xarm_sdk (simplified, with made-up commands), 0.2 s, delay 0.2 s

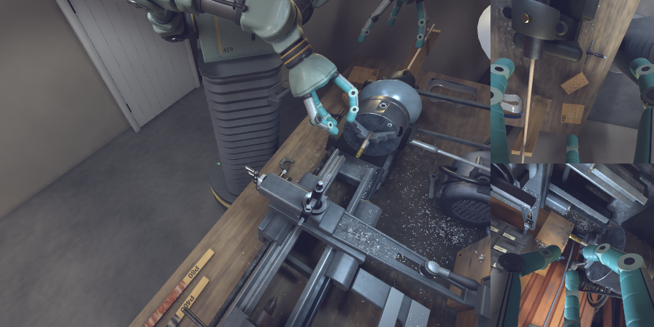R 605 152 1156, 50 47 -72, -69 72 -1, 32, tips 0 -25 147, 21 12 147, -20 12 146. L 325 409 1190, 0 0 -100, 0 -100 0, 142, tips 0 82 147, 71 -41 147, -71 -41 147. Camera 960 -76 1508, -63 4 -78, 15 99 -7
right.set_servo_cartesian([605.1, 151.9, 1155.8, -179.1, 43.7, -135.5])
right.set_gripper_position(192)
right.move_thumb(0.0, -24.7, 147.0)
right.move_index(20.9, 11.9, 146.7)
right.move_middle(-20.4, 11.5, 146.3)
left.set_servo_cartesian([325.3, 409.0, 1189.7, 179.9, 0.1, 0.1])
left.set_gripper_position(850)
left.move_thumb(0.0, 82.0, 146.6)
left.move_index(71.1, -41.0, 146.5)
left.move_middle(-71.1, -41.0, 146.5)

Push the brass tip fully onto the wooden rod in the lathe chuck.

finish()
